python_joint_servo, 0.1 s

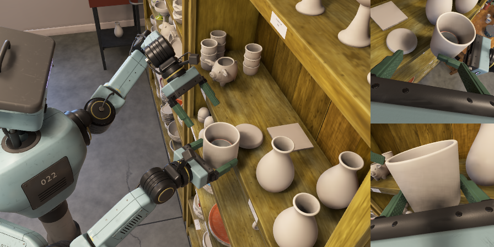R joints 75 -19 -62 70 -116 29 -1, 421 363 1508, 17 98 -7, 99 -17 -1, 96. L joints 57 111 -10 132 -78 75 39, 321 402 1568, 77 3 -64, 5 -100 1, 110. Torso joints 574. Camera 785 -179 2237, -49 53 -69, 74 68 0
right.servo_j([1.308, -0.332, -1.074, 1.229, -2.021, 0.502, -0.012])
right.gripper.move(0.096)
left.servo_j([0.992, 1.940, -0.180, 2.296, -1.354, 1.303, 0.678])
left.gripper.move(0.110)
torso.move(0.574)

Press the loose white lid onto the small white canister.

right.servo_j([1.311, -0.336, -1.075, 1.218, -2.015, 0.498, -0.020])
right.gripper.move(0.086)
left.servo_j([1.197, 2.050, -0.455, 2.309, -1.333, 1.238, 0.580])
